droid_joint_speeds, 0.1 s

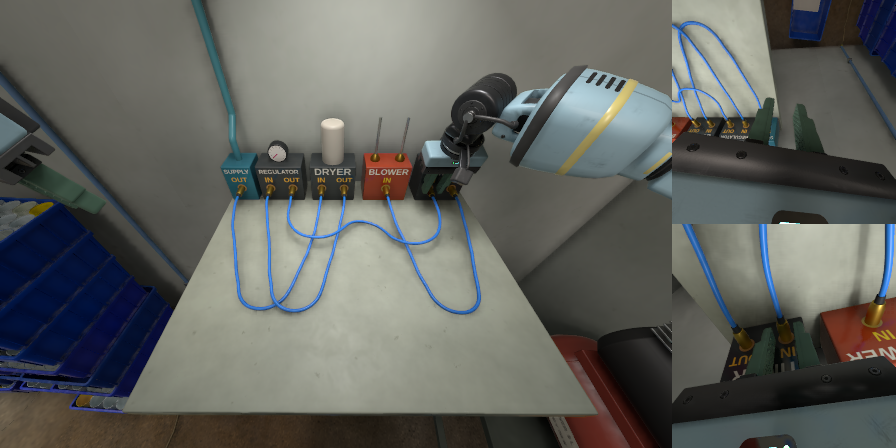R joints 132 36 -97 80 -93 79 -135, 657 -232 56, 27 0 -96, -1 100 0, 24. L joints 152 71 -89 120 -75 96 -146, 442 327 195, 28 -9 -96, 30 95 0, 25. Torso joints 335. Base. Head 0 45. Camera 219 0 377, 70 0 -71, 0 -100 0

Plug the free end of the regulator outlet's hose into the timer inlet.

[0.28, 0.41, 0.15, 0.64, 0.13, 0.26, -0.01, 0.78, 0.00, -0.01, 0.00, 0.00, 0.00, 0.00, 0.01, 0.77, 0.000, 0.000, 0.000, 0.00, 0.00, 0.00]
